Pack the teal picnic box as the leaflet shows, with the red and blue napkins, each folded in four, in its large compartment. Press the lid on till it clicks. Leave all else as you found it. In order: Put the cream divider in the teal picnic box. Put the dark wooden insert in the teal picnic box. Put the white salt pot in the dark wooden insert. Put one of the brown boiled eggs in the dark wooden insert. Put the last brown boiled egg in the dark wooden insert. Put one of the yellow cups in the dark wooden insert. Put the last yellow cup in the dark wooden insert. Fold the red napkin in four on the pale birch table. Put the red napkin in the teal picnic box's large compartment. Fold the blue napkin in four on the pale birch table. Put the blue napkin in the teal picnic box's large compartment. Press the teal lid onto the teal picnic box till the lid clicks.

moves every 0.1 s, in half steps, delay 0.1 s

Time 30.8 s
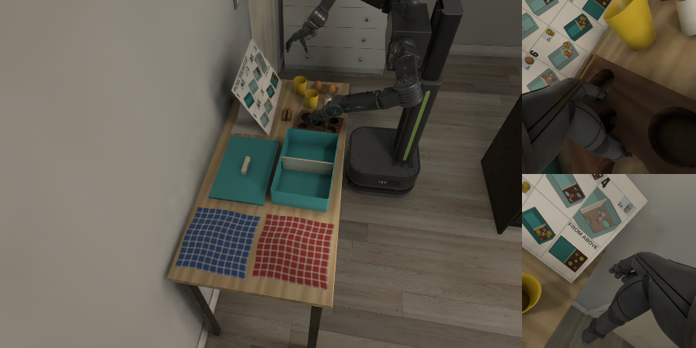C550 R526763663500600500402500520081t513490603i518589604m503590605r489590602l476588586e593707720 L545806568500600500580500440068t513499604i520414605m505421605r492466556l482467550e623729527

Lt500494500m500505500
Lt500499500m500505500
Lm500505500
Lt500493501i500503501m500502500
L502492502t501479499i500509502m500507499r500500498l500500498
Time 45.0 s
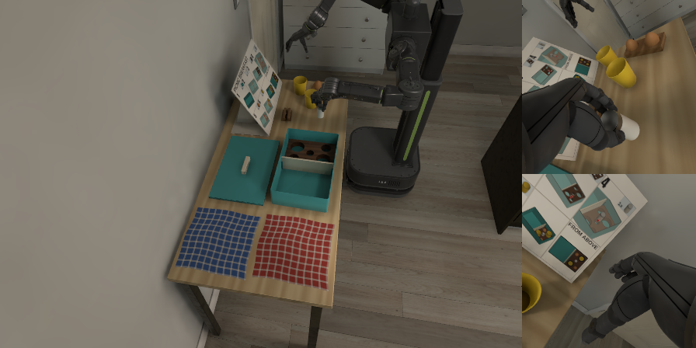C550 R526763663500600500402500520081t513490603i518589604m503590605r489590602l476588586e593707721 L545774562500600500540500409025t513481604i520444605m505442605r492465547l482465543e624733526

L457464370498448502500
L457464372498448502500r499499500
L457466372498450502500
L459482375498452500500
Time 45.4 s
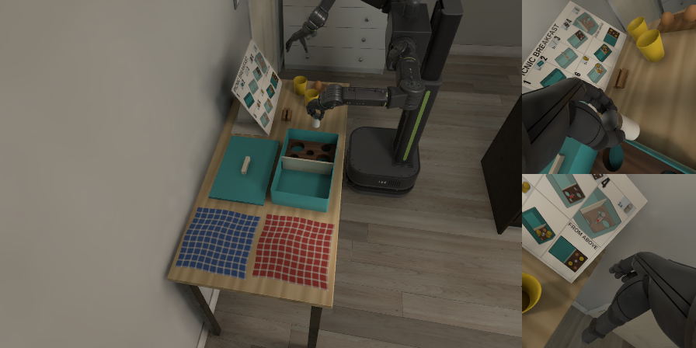C550 R526763663500600500402500520081t513490603i518589604m503590605r489590602l476588586e593707721 L538768541500600501565500424025t513481604i520444605m505442605r492465547l482465543e625732526

L462510383498454500500
L470548405498462500500
L482586439498474500500
L491600470
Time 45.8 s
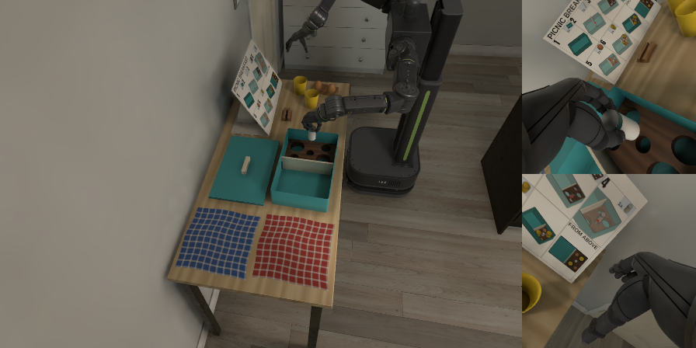C550 R526763663500600500402500520081t513490603i518589604m503590605r489590602l476588586e593707721 L532771522500600501581500441025t513481604i520444605m505442605r491464547l482465543e620736527

L498590490
L502564498
L504536502
hold
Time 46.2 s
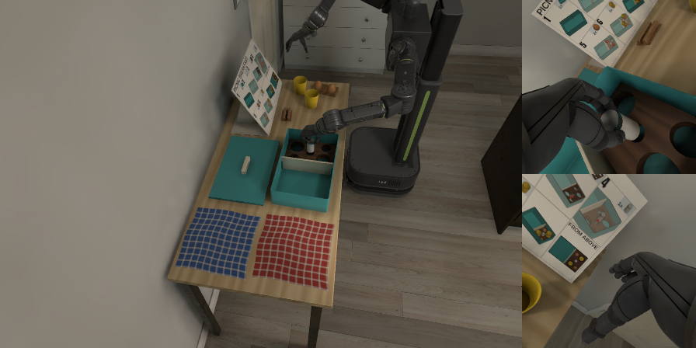C550 R526763663500600500402500520081t513490603i518589604m503590605r489590602l476588586e593707721 L531784520500600500583500444025t513481604i520444605m505442605r491464547l482465543e619737527

hold
hold
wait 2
L502508502500500502500
L502518502498500502500
